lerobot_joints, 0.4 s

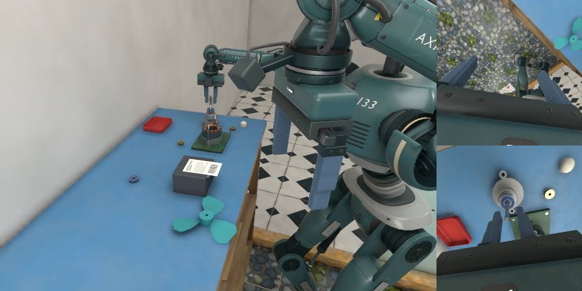R joints 70 85 -63 73 -93 95 -77, 385 -618 127, 0 0 -100, -90 43 0, 28. L joints 146 48 -120 72 119 -114 21, 441 370 415, 0 0 -100, 0 -100 0, 110. Torso joints 380. Base. Camera 605 673 635, -17 -85 -49, -98 19 1
{"right_j1.pos": 69.6, "right_j2.pos": 84.8, "right_j3.pos": -63.4, "right_j4.pos": 73.3, "right_j5.pos": -93.4, "right_j6.pos": 95.3, "right_j7.pos": -76.5, "right_grip.pos": 25, "left_j1.pos": 145.7, "left_j2.pos": 48.2, "left_j3.pos": -119.8, "left_j4.pos": 72.1, "left_j5.pos": 119.2, "left_j6.pos": -114.0, "left_j7.pos": 20.5, "left_grip.pos": 100, "t1.pos": 380.2, "forward.pos": 0.0, "left.pos": 0.0, "turn_left.pos": 0.0}

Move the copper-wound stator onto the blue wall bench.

{"right_j1.pos": 69.6, "right_j2.pos": 83.9, "right_j3.pos": -62.7, "right_j4.pos": 91.5, "right_j5.pos": -92.0, "right_j6.pos": 96.8, "right_j7.pos": -57.5, "right_grip.pos": 75, "left_j1.pos": 145.6, "left_j2.pos": 48.7, "left_j3.pos": -119.9, "left_j4.pos": 73.0, "left_j5.pos": 119.1, "left_j6.pos": -113.5, "left_j7.pos": 20.9, "left_grip.pos": 100, "t1.pos": 384.5, "forward.pos": 0.0, "left.pos": 0.0, "turn_left.pos": 0.0}
